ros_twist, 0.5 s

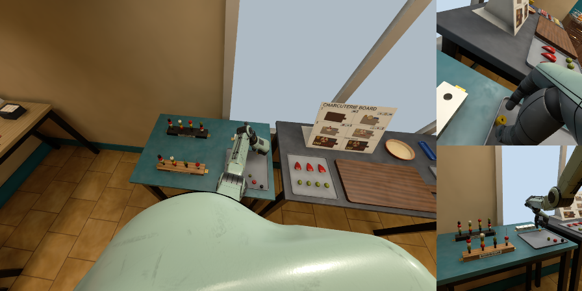R 531 -467 50, 12 -6 -99, -48 -88 0, 18, tips 20 30 148, 20 82 150, 8 53 90, -14 49 80. Base. Camera 97 -24 927, 53 -19 -83, -34 -94 0

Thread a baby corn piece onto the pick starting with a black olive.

twist: {linear: {x: -0.001, y: -0.002, z: -0.021}, angular: {x: 0.01, y: 0.00, z: -0.01}}
gripper: {position: 0.013}
thumb: {thumb_x: -0.002, thumb_y: 0.007, thumb_z: 0.002}
index: {index_x: 0.000, index_y: -0.007, index_z: 0.000}
middle: {middle_x: 0.000, middle_y: 0.000, middle_z: 0.000}
ring: {ring_x: 0.000, ring_y: 0.000, ring_z: 0.000}
cmd_vel: {linear: {x: 0.000, y: 0.000}, angular: {z: 0.000}}
